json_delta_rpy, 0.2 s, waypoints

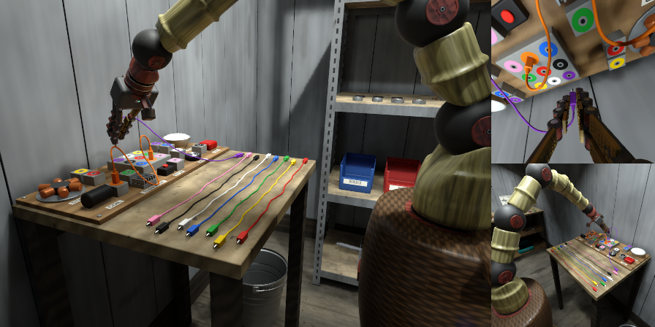R 833 97 117, 64 -19 -74, 37 93 8, 11. Base. Camera 191 737 310, 37 -87 -31, -92 -39 0

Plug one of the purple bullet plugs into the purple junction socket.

{"arm": {"position": {"x": -1.2, "y": 0.2, "z": -25.7}, "rotation": {"roll": -3.6, "pitch": -2.1, "yaw": 2.0}, "grip": 0.00}, "base": {"forward": -0.1, "left": 0.0, "turn_left": 0.0}}
